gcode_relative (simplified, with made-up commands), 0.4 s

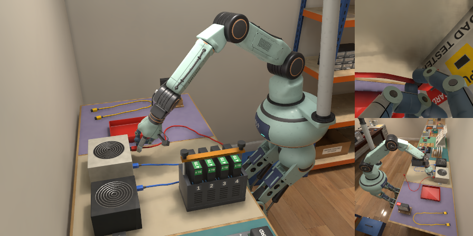R 636 156 54, 42 -19 -89, 91 9 41, 16, tips 0 28 103, 9 1 145, -10 1 145. Base. Camera 693 1175 757, -18 -85 -49, -98 21 -2

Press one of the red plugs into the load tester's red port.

G91 G1 X2.4 Y0.0 Z0.9 A0.0 B0.0 C0.0 S26.7
